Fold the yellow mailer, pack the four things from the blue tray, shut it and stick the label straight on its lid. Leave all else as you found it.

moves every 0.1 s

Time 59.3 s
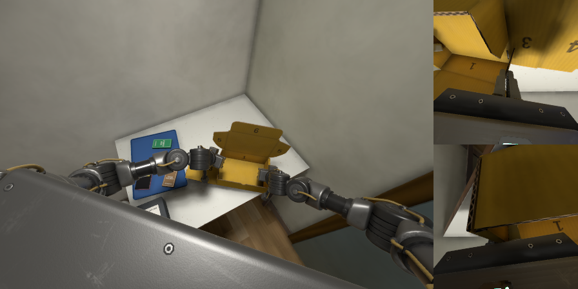C556 R558700346505579561401494515012e604616268 L501683356534581548412509547005e412627304 E518556

R502504501 L452492490487494489500e458492483
R508507500498506495500 L445500502488493490500e457486489
R515507501499507497500 L442505510488492491500e458482494
R523509499499508498500 L437507517489490492500
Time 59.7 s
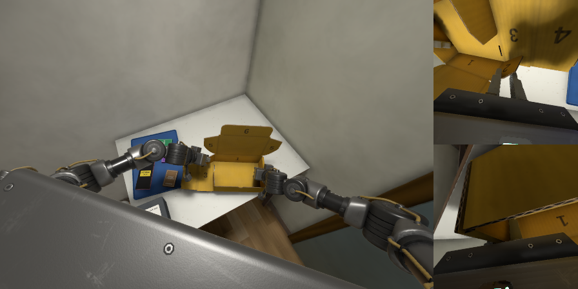C556 R553698348499579562401489512014e604616269 L487684354546582534414531541023e399624300 E518556

R529510497499509498500 L432508520490488494500
R500500500500500500500 L502499499501500500500
R469490503
L534497488503504501500
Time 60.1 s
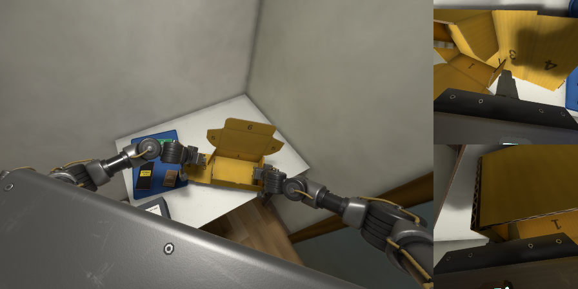C556 R552698348499579561401489513009e603617269 L486684354548581533415533542000e397623300 E518556

hold
hold
R504501500500501500500 L485502504498497500500
R509503499500503500500 L473503507497495499500
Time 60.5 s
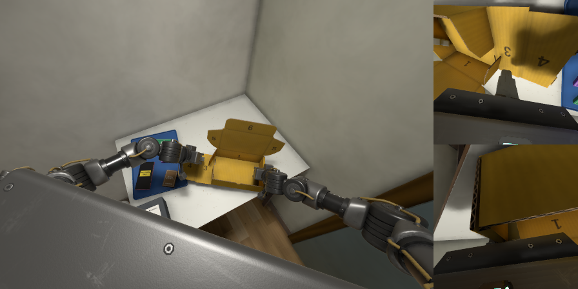C556 R554699348499579562402489513009e604617268 L482685355547582533414533538000e396622299 E518556

R514504498500504501500e505499498 L466503509497495499500
R514504498500504501500 L467503508497495499500
R514504499499503501500 L467502510497495499500
R512504499499503501500 L469502509497495499500e484487500
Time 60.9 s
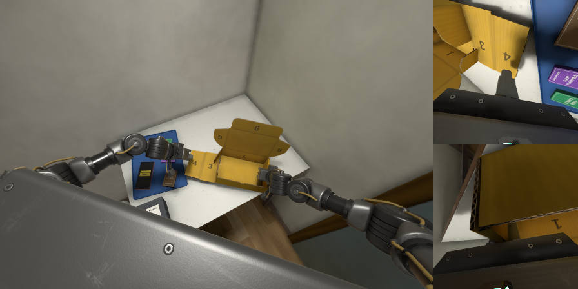C556 R559701347502579561402488518009e605617267 L469685359546583533412536531000e388618298 E518556

R508502499 L479501506
hold
hold
hold
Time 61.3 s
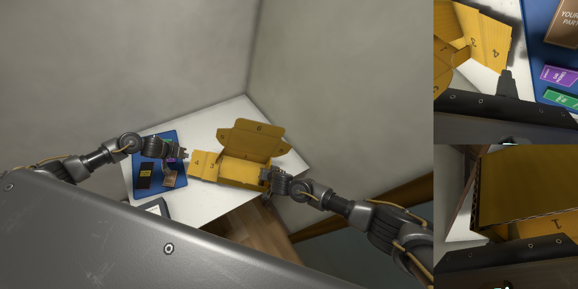C556 R560701347502580561403488520009e606617266 L465686360545583533412537529000e385616298 E518556

hold
hold
R503501504 L496508501496498497500
R506502507 L492517503493496495500
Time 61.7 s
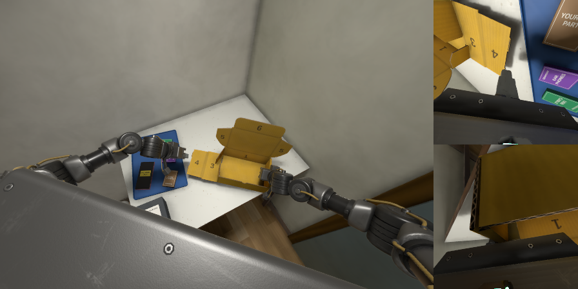C556 R561701348502580560403488520009e606617267 L464688361547583531412540526000e386616299 E518556

R506502507 L493527503492495494500
L497532501493496495500
L506532499495497496500
L515526497497498497500
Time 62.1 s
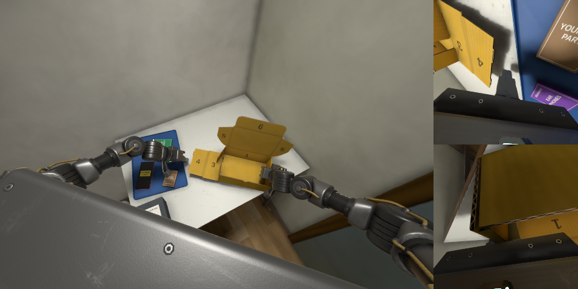C556 R562701348502580559403488520009e606616267 L464700361551582526414548518000e390620298 E518556

L526516495
L531504494
R500501502502500498500 L527488496501500504500
R499502502501500495500 L521476497502500507500
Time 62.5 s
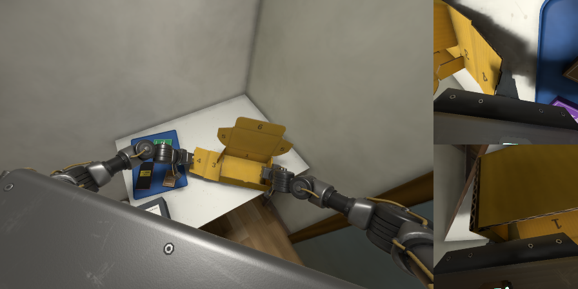C556 R562701349503580559402490519009e606616267 L474700359549583526413546518000e397624298 E518556

R497502502501501494500 L519470497502500506500
R497503502501501494500 L519471496502499503500
R498503502501501495500 L521474496504499506500
R499504501501501494500 L523476496507499511500
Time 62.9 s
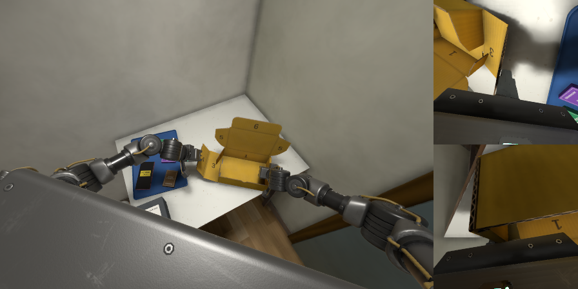C556 R562702349508581558402496519009e603617269 L482689357542585531409538519000e399624300 E518556

L524479496509499514500e522505512
R500503500502501496500 L525480496509499515520
L523480496509499515500
L520481496509499515539
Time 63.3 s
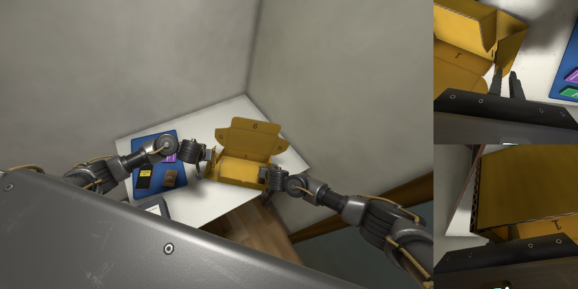C556 R562701349510581558402498520009e603617269 L491681355523588543403516521023e409626304 E518556

L517484497508498514500
L517486498507498513531
L516491497505499508500
L515497498502500504500
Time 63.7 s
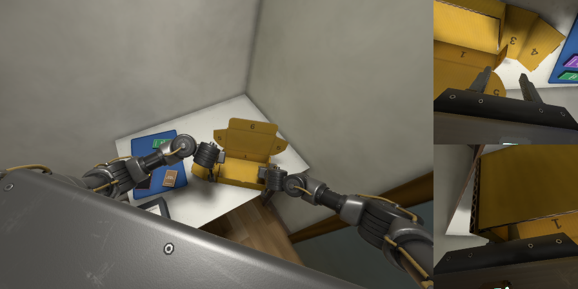C556 R561701349512581558402499520009e601617270 L498676354510586551402500520062e422629306 E518556

L516506499497500502500
L520512500493500501500
L522518500491500501500
L522522500491500502500
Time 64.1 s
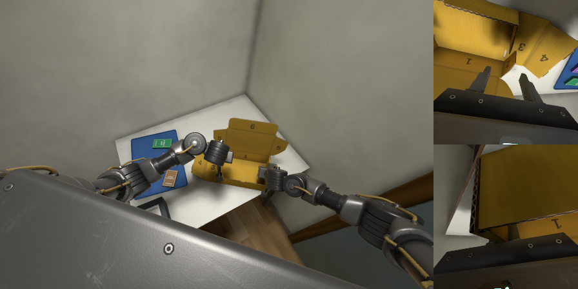C556 R562701349512581558402500520009e602617270 L506681354508590542402500520062e433631304 E518556

L518524501491500502500
L513524502492500502497
L507524503495500500500
L502524504499500500494
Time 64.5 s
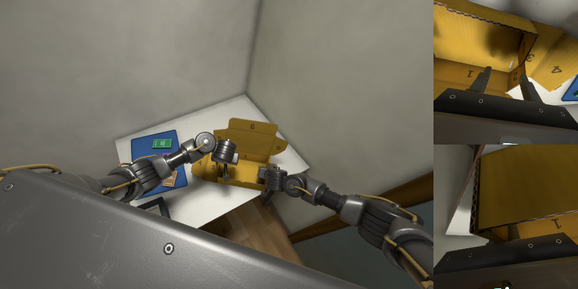C556 R561701349512581558402500520009e602617270 L510691355506594534402500520056e441630307 E518556

L499525505502500499500e492490515
L498525505503500499494
L498523505504500499500
L497520505505500499486
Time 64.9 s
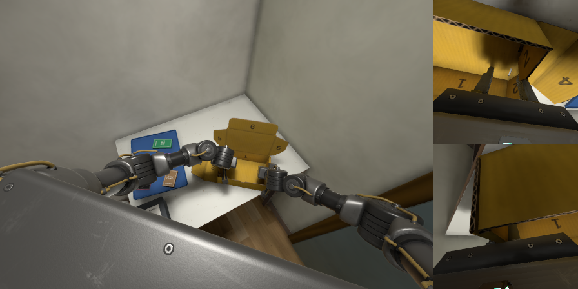C556 R562701349512581558402500520009e602617270 L510701357507592538402499519043e439627312 E518556

L495512504506500499500
L493504502506500498464
L491500501
L492500501
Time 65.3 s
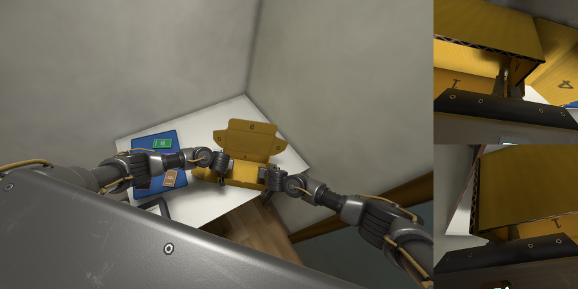C556 R561701349511581558402499520009e602617270 L507702358508589544402500519000e434625314 E518556

R501503501 L495500501
hold
hold
L500499500
hold
